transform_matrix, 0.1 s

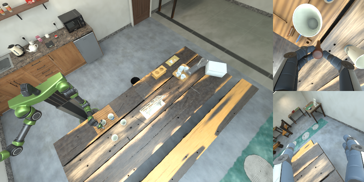R 578 -658 825, 84 -20 -51, -42 -83 -37, 126, tips 0 -75 146, 12 74 147, -12 74 147. L 512 225 193, 1 -4 -100, 85 53 -1, 17, tips 0 17 144, 12 -17 146, -12 -17 146. Base. Camera 1105 526 1850, -40 24 -89, 61 79 -6
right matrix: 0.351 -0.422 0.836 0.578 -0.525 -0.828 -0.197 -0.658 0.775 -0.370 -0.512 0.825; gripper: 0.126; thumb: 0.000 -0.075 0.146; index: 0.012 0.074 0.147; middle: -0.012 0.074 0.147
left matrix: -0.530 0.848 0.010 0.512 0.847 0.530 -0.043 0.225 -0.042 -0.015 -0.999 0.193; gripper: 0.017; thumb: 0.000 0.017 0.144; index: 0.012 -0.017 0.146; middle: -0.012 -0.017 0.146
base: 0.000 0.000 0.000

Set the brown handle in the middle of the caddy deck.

right matrix: 0.351 -0.422 0.836 0.579 -0.525 -0.828 -0.197 -0.657 0.775 -0.370 -0.512 0.825
left matrix: -0.744 0.667 -0.038 0.533 0.668 0.743 -0.035 0.309 0.005 -0.052 -0.999 0.193; gripper: 0.002; thumb: 0.000 -0.005 0.133; index: 0.012 0.000 0.139; middle: -0.012 0.000 0.139
